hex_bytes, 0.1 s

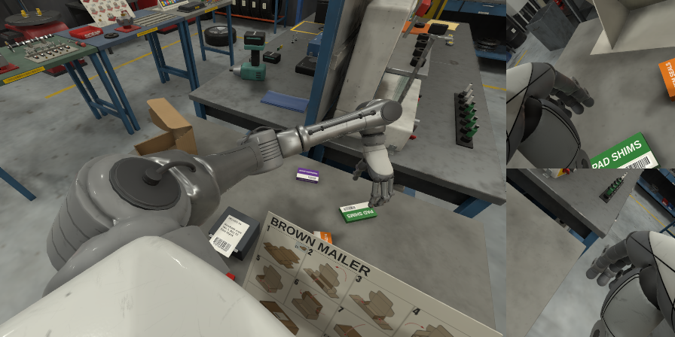R 580 395 16, 0 100 0, 43 0 90, 79, tips 11 3 134, 25 98 135, 6 99 135, -11 100 131. L 346 565 434, 0 100 -3, -25 3 97, 91, tips 10 3 134, 25 -105 136, 7 -105 136, -11 -105 131. Base. Head 48 47. Camera 700, 0 73 68, 100 0 0

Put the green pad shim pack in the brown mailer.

7F97FE8028008008003D28008008008008008008008008008008008007C87EE8F080B7F581E1F4800800800800800800800800800800800800800800800800800
